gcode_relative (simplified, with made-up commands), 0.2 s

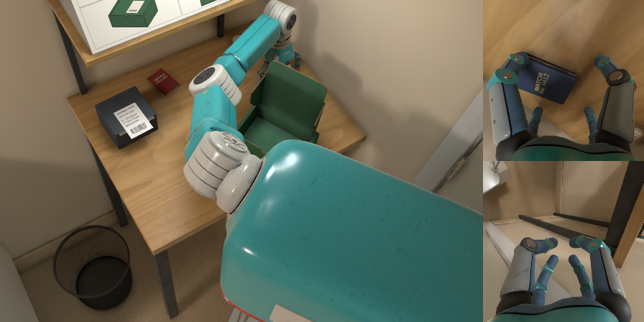R 306 -56 782, 35 65 -67, 85 9 52, 28, tips 0 -21 123, 21 0 123, 0 21 123, -21 0 123. L 571 341 884, 1 -12 -99, -84 54 -7, 113, tips 0 63 123, 69 0 121, 0 -63 123, -63 0 123. Base. Camera -366 101 2031, 47 16 -87, 42 -91 6

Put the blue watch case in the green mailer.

T2 G91 G1 X0.1 Y-0.2 Z12.5 A-0.2 B0.1 C-0.3 S99.1
T2 M100 (thumb) 0.0 -7.4 0.5
T2 M100 (index) -8.4 0.0 1.3
T2 M100 (middle) 0.0 11.1 1.0
T2 M100 (ring) 11.2 0.0 1.0
